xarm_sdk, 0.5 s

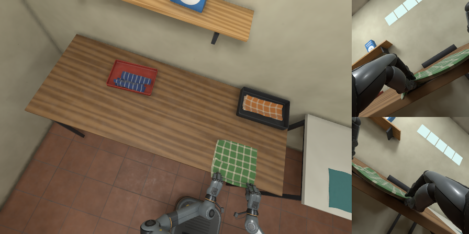R 427 -83 26, 79 8 -61, 61 0 79, 0, tips 17 32 123, 24 47 124, 6 46 123, -13 40 59. L 428 117 30, 79 -10 -61, -61 -1 -79, 0, tips 17 -32 124, 24 -48 124, 6 -48 125, -13 -40 67. Base. Camera 291 490 1146, 35 0 -94, 30 -95 11
right.set_servo_cartesian([427.0, -83.1, 26.1, 127.4, -2.7, 93.8])
right.set_gripper_position(0)
right.move_thumb(16.8, 32.3, 123.3)
right.move_index(23.5, 47.4, 123.8)
right.move_middle(5.6, 45.6, 123.4)
right.move_ring(-13.3, 40.4, 58.6)
left.set_servo_cartesian([427.8, 117.0, 29.8, -127.7, -4.0, -93.8])
left.set_gripper_position(0)
left.move_thumb(16.8, -32.4, 124.4)
left.move_index(23.5, -47.8, 124.0)
left.move_middle(5.6, -47.5, 124.8)
left.move_ring(-13.1, -40.4, 66.8)
base.move(0.0, 0.0, 0.0)

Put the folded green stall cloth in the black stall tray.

right.set_servo_cartesian([431.4, -83.2, 36.6, 127.4, -2.7, 93.8])
right.move_thumb(17.8, 40.3, 121.3)
right.move_index(23.6, 43.0, 122.1)
right.move_middle(5.6, 43.0, 122.5)
right.move_ring(-13.4, 42.6, 56.5)
left.set_servo_cartesian([431.5, 116.5, 39.5, -127.7, -4.0, -93.8])
left.move_thumb(17.7, -45.7, 120.8)
left.move_index(23.6, -42.9, 122.4)
left.move_middle(5.6, -43.7, 123.4)
left.move_ring(-13.1, -40.4, 63.8)
